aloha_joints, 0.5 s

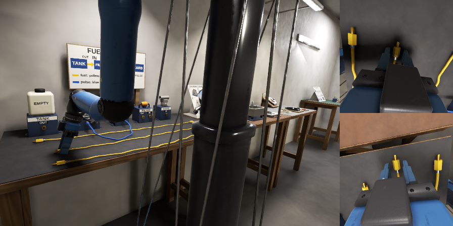R joints 41 14 75 -15 -76 51, 417 -580 878, 1 -35 -94, -100 -1 0, 36. L joints 6 -3 96 -19 -91 83, 415 323 876, 0 32 -95, 100 -1 0, 36. Torso joints 808. Base. Camera -406 412 1206, 77 -60 -21, -60 -80 6
[0.105, -0.054, 1.676, -0.327, -1.584, 1.448, 0.38, 0.708, 0.247, 1.308, -0.270, -1.323, 0.890, 0.38, 0.808, 0.000, 0.000, 0.000]

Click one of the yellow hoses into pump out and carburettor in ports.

[0.104, -0.054, 1.678, -0.328, -1.586, 1.448, 0.00, 0.710, 0.245, 1.310, -0.269, -1.322, 0.888, 0.00, 0.808, 0.000, 0.000, 0.000]
